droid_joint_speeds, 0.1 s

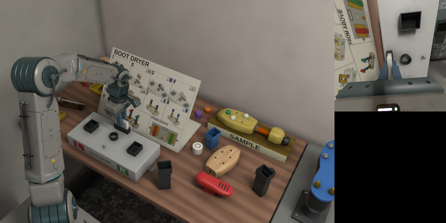R joints -47 25 -37 109 19 52 88, 501 139 108, 0 1 -100, -100 -4 0, 11. Torso joints 435. Base. Camera -182 -562 1059, 60 42 -68, 58 -81 1

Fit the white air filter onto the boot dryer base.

[0.00, 0.01, 0.01, 0.03, 0.01, -0.03, -0.01, 0.92, 0.000, 0.000, 0.000, 0.00]
